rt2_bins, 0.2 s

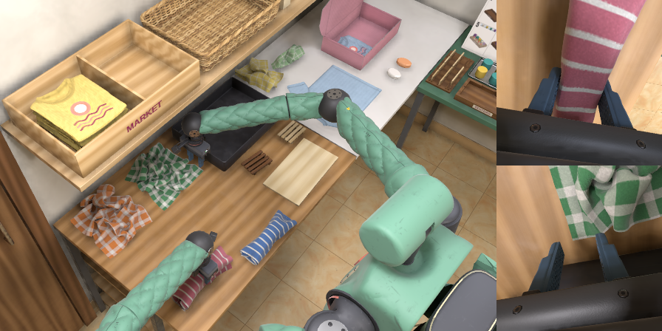R 922 -105 877, 1 0 -100, 99 10 1, 40. L 564 212 869, 0 0 -100, -100 -6 0, 43. Base. Camera -25 700 2474, 39 -46 -80, -73 -68 4

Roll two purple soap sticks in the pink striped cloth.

0 128 128 128 128 128 128 163 116 127 119 128 128 128 163 128 128 128
